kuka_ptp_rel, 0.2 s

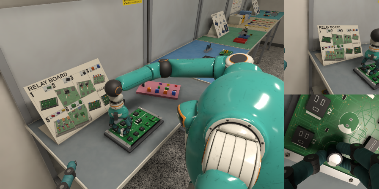R joints 88 18 -68 77 82 -95 -125, 440 54 55, -7 -4 -100, -94 -34 8, 12, tips 0 -14 145, 12 15 146, -12 15 146. L joints 7 46 63 107 -65 86 -123, 349 479 325, 76 -64 -7, -64 -77 6, 126, tips 0 75 145, 12 -74 147, -12 -74 147. Torso joints 479. Base. Camera 61 555 664, 40 -74 -55, -88 -47 -1

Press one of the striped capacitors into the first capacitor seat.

R: PTP_REL {A1 0.00, A2 0.03, A3 0.03, A4 0.06, A5 0.04, A6 -0.05, A7 0.03}
R: GRIP(15.0)
R: SET_thumb({thumb_x 0.0, thumb_y -9.2, thumb_z 2.5})
R: SET_index({index_x 0.0, index_y 8.8, index_z 2.3})
R: SET_middle({middle_x 0.0, middle_y 8.3, middle_z 2.2})
